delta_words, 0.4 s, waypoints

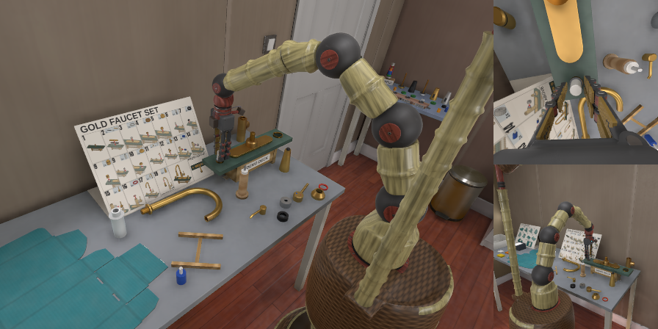R -42 671 1026, 0 100 1, 59 1 -81, 38. Base. Camera 818, 5 57 82, 100 -9 0

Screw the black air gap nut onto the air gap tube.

R right 6 up 48 near 3 tipaway 0 open 19 B500500500
